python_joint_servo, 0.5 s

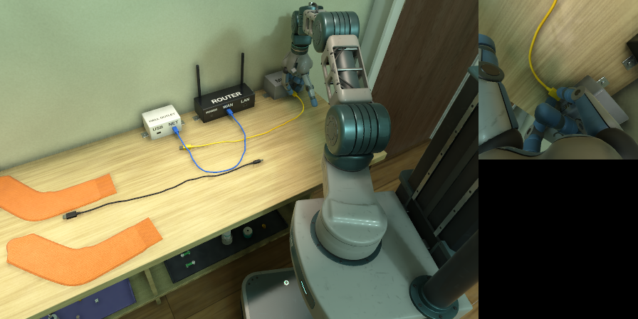R joints 104 -12 59 59 0 63 -24, -4 -672 792, 0 0 -100, 36 -93 -1, 84, tips 0 -126 136, 9 0 159, 0 -23 98, -19 0 161. Torso joints 535. Base. Camera 371 372 1551, -12 -68 -73, -99 14 2
arm.servo_j([1.820, -0.207, 1.024, 1.023, 0.004, 1.100, -0.417])
arm.gripper.move(0.084)
arm.move_thumb(0.000, -0.126, 0.136)
arm.move_index(0.009, 0.000, 0.159)
arm.move_middle(0.000, -0.023, 0.098)
arm.move_ring(-0.019, 0.000, 0.161)
torso.move(0.535)
base.move(0.000, 0.000, 0.000)

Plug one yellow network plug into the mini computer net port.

arm.servo_j([1.816, -0.202, 1.028, 1.013, 0.004, 1.099, -0.417])
arm.gripper.move(0.083)
arm.move_index(-0.003, 0.000, 0.153)
arm.move_ring(-0.010, 0.000, 0.156)
